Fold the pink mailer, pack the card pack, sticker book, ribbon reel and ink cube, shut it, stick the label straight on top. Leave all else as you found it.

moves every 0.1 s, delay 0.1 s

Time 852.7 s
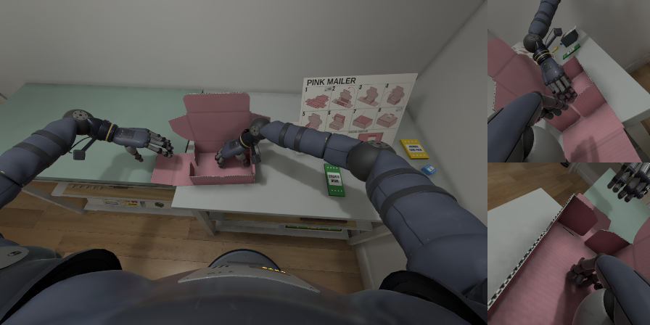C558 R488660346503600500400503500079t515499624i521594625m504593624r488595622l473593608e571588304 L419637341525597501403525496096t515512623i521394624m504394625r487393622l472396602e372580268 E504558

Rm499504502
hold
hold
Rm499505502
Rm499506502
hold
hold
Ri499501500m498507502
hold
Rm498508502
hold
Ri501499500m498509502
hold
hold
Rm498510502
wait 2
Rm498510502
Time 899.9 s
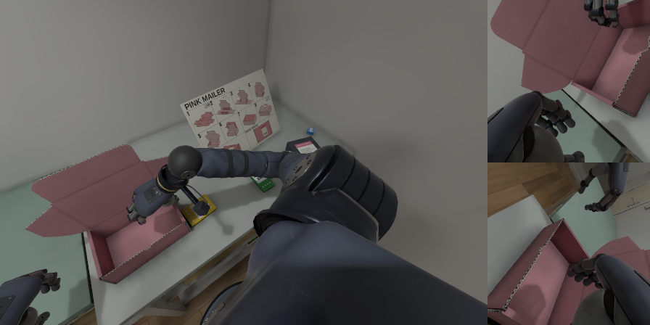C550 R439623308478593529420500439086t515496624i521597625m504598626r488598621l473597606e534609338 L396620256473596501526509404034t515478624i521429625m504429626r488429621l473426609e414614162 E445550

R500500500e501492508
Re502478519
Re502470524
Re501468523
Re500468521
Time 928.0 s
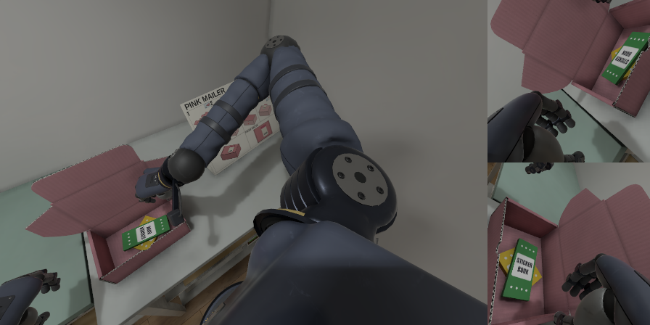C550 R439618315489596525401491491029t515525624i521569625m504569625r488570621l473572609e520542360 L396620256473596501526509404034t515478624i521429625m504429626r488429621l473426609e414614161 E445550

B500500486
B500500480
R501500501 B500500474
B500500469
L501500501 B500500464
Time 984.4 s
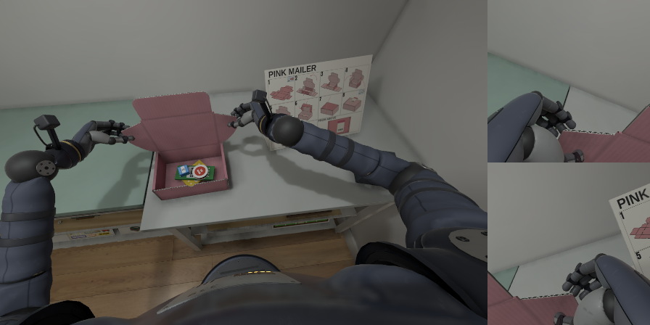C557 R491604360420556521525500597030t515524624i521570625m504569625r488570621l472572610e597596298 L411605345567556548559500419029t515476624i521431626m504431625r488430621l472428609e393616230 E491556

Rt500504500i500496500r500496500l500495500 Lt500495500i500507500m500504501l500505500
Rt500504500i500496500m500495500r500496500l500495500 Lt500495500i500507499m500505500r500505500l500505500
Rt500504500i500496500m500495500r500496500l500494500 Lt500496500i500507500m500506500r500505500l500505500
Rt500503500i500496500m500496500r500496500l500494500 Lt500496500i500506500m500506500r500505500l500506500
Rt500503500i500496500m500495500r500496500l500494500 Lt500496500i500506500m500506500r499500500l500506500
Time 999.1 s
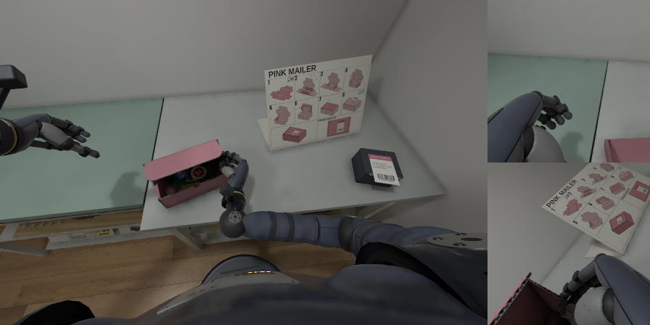C557 R483621335438516577578499563000t515539624i520552625m504552625r488551620l472554610e570625276 L407584317535590524570492429064t515492624i522413625m504413625r488414622l474417611e362535222 E491556

Rl491496499e499500499 L492511499500493493500e498534493
Re500500500 L498512501500495493500e499535498
L505513503499497493500e500536505
L512513506499499493500e501535511
L518512510499501493500e503535518
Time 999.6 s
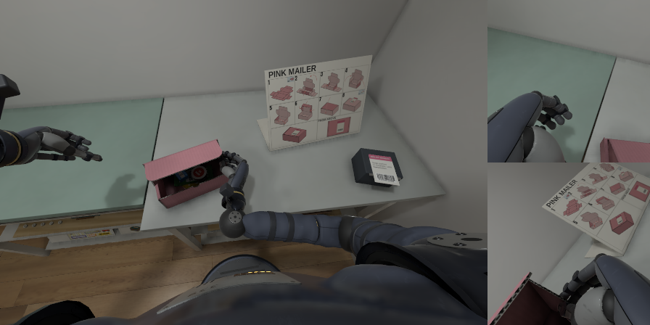C557 R483621335438516577578499563000t515539624i520552624m504552625r488551620l472554610e570624276 L406590317545585528575482436064t515492624i522413625m504413625r488414622l474417611e361554219 E491556

L524510512499502494500e504534524
L530507513499504495500e506529530
L534505514499507497500e507524534
Rt503527488 L537503514499508498500e508519537
L538500514500508500500e509514538
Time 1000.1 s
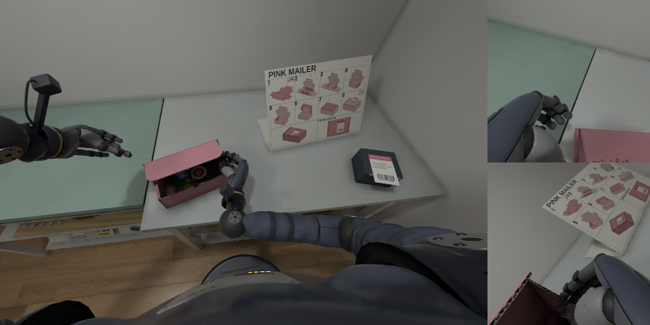C557 R483621335438516577578499563000t515539624i520552624m504552625r488551620l472554610e570624276 L422594324554581522567474431064t515492624i522413625m504413625r488414622l474417611e363571233 E491556

L539497513500509502500e510508540
L539496511500510503500e511502540
L537495509501510504500e513498539
L534494507501510506500e513495537
L532493506501509507500e513491536
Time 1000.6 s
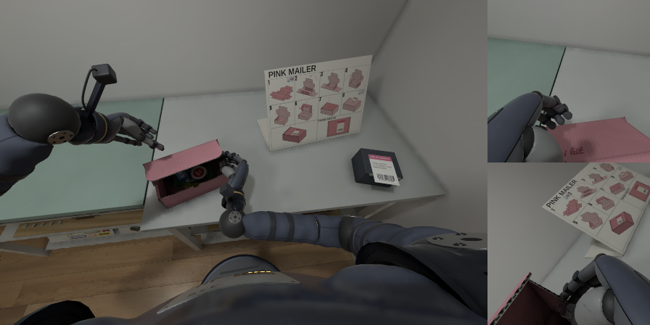C557 R483621335438515577578499563000t515539624i520551624m504552625r488551620l472554610e570624276 L442592329553584513555477420064t515492624i522413625m504413625r488414622l474417611e369575255 E491556

L529493505501508507500e513488533
Rl492496499 L525494504502507507500e512487528
L521495503502507507500e510486523
L518495502502506507500e510485521
L515495502501505506500e510489518
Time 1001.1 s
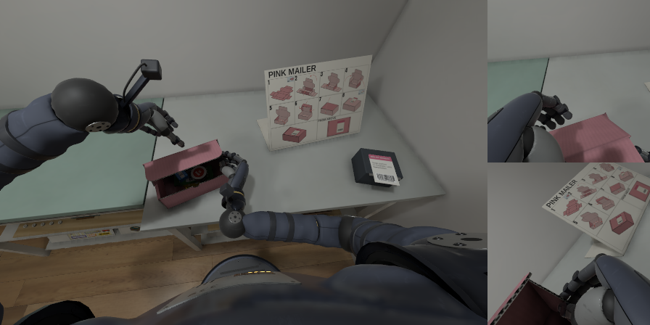C557 R483621335438515577578499563000t515539624i520551624m504552625r488551620l472554610e570624276 L456589331542590508546487412064t515492624i522413625m504413625r488414622l474417611e376568272 E491556

L512496501501504506500e509491515
L509498501501503505500e506490511
L506498501501502503500e503491507
L503499501501501502500
L501500500
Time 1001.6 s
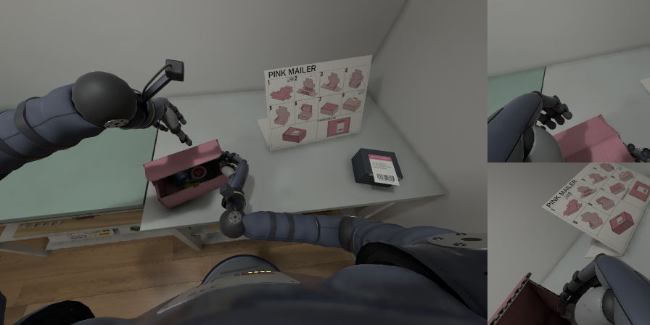C557 R482621335438515577578499563000t515539624i520551624m504552625r488551620l472554610e570624276 L461587331534594508541493409064t515492624i522413625m504413625r488414622l474417611e380562280 E491556

hold
Rl493496499
hold
L500501500
L502514496
L505529491
L505530490
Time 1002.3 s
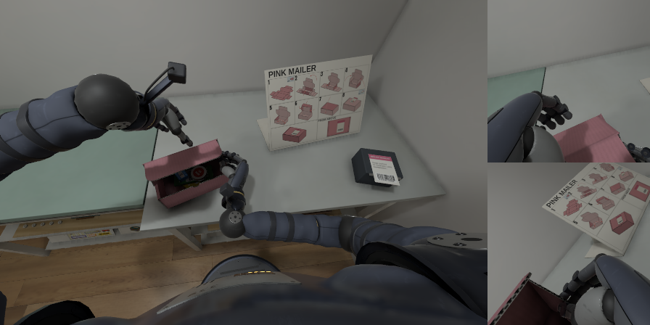C557 R482621335438515577578499563000t515539624i520551624m504552625r488551620l472553609e570624276 L461590330534594508541493409064t515492624i522413625m504413625r488414622l474417611e381563280 E491556

L504523492501500500500
L503519496502500501500
L502519498502500501500
L500518501505500502500
L498515504508500504500
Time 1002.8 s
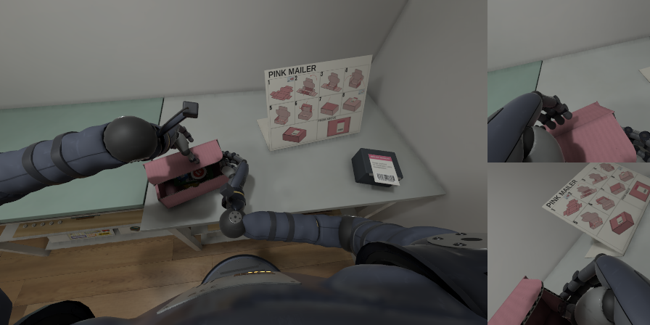C557 R483621335438515577578499563000t515539624i520551624m504552625r488551620l472553609e570624276 L463603327533594510541496409064t515492624i522413625m504413625r488414622l474417611e381571277 E491556

L498510504506500503500
L499505502503500501500
hold
L500501501
hold
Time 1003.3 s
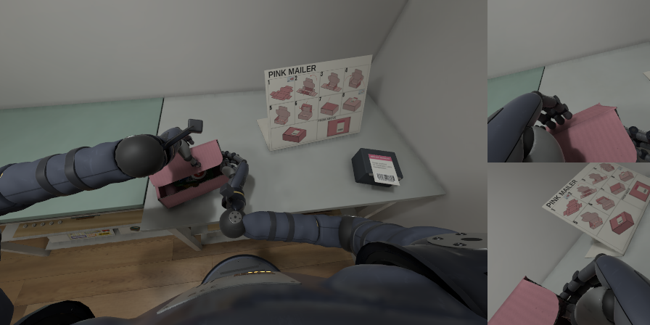C557 R483621335438515577578499563000t515539624i520551624m504552625r488551620l472553609e570624276 L463607328530594518541504409065t516494624i522413625m504413625r488414622l474417611e381574276 E491556

L499503504504500502500t499498500
L497506507508501504500
L498506505504501502500t499497500e499500498
L499503502496500498500t498495500
Rt502527488l494495499 L500502500492499496500t498495500
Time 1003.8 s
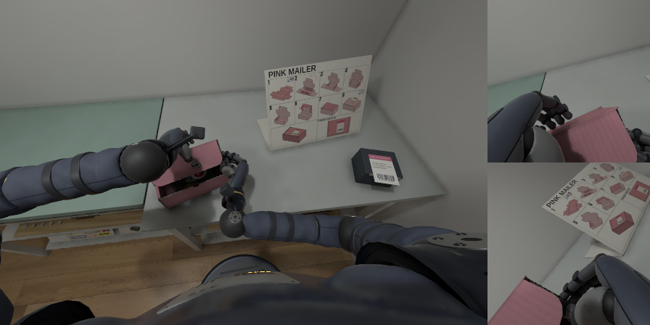C557 R483621336438515577578499563000t515539624i520551624m504552625r488551620l472553609e570625276 L462609330528593522540509409066t516495624i522413625m504413625r488414622l474417611e381575275 E491556

L500502499491500496500t498495500
L500502499494500498500
Ll499495499
hold
Lm499501500l499495498
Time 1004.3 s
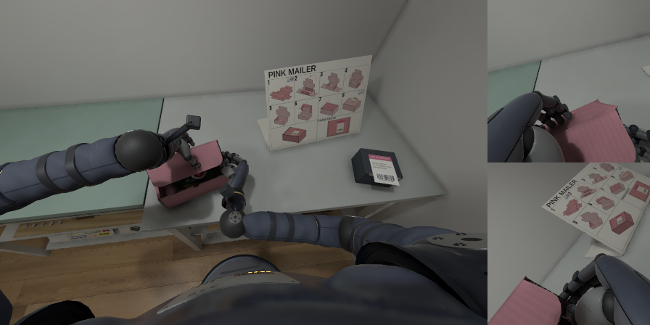C557 R482621335438515577578499563000t514538624i520551624m504552625r488551620l473553610e570624276 L462609329532594513541498409065t515493624i522413625m504413625r488412622l473415610e380573275 E491556

Rt503524490i499485493m501493497l496497500 Lt498496500m499502500
R500501500t501510497i500494498m500497499l499499500
R500499500500500500500t499500500i498500500m500501500l500501500 Lt498495500l499498499
R500499500t499499500i496502500m500502500r500502500l498504500 Lr500502500l499498499
R500499500t500498499i498503499m500503499r500504500l499504500
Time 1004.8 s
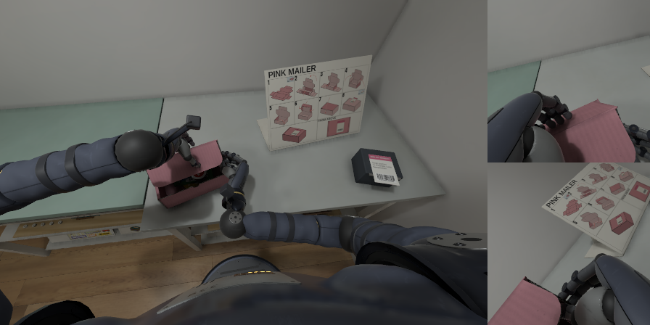C557 R483621335438516577578499563001t514536625i521552625m504553626r488551620l473553610e570624276 L462609329532594513541499409065t515493624i522413625m504413625r488412622l473415610e380573275 E491556

Rt500497500i500504500m500504500r500505500l500504500 Lm500503500r499503500l500498499
Rt501491499i500511500m500512500r500509501l499514499 Ll499496499
Rt501492500i500510501r500510501
Rt501496500r500508501l500509500
Rl501502500 Lr500502500l499497499
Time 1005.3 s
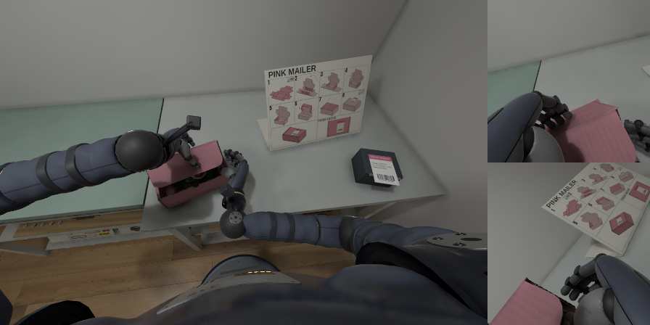C557 R483621335438515577578499563021t515528624i520563625m504564625r488563621l472568609e570624276 L462609329532594513541499409065t515493624i522413625m504413625r487413622l473413610e380573275 E491556

Ri501501500 Lt499494501
R505501491l500499500
R512502479i500501500 Ll499497499
R523499480 Lt500494500
R533494490500499500500t500502500i500498500m500497500r500499501l500497500e534492495 Lt500497500i499503501l500502499
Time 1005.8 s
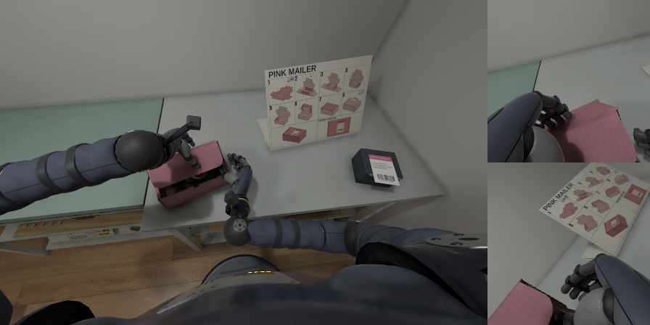C557 R487621329438516577578499563022t515528624i521565625m504565625r488565621l473568609e573625273 L462609329532594513541498409064t515493625i522413625m504414625r487413621l473413610e380573275 E491556

R530492507499494497500t500505500i500496500m500495500r500496501l500495500e540483507 Lt500495500i499505501m500503500l500505500
R520492521497488493500i500496500m500495500l500495500e540475518 Ll500504499
R511493526496485490500t500504500i500496500m500495500r500494500l500495500e536470522 Lt500494500i500503500r500501500
R507494526496484490500t500504500i500496500m500495500r500494500l500495500e532468523 Ll499500498
R504496526496484490500t500504500i500496500e527468522 Lt500493500i500502500l499500499
